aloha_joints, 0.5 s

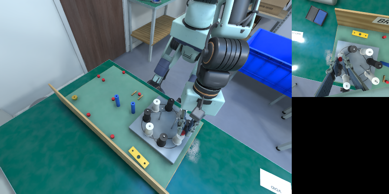R joints -20 39 8 105 -12 25 10, 513 241 152, 18 9 -98, 45 -90 0, 16. Torso joints 308. Base. Camera 760 233 589, -49 -34 -80, -63 77 6
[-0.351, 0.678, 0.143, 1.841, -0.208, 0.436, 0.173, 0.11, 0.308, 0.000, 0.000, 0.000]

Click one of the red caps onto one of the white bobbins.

[-0.365, 0.722, 0.124, 1.846, -0.219, 0.377, 0.184, 0.00, 0.308, 0.000, 0.000, 0.000]
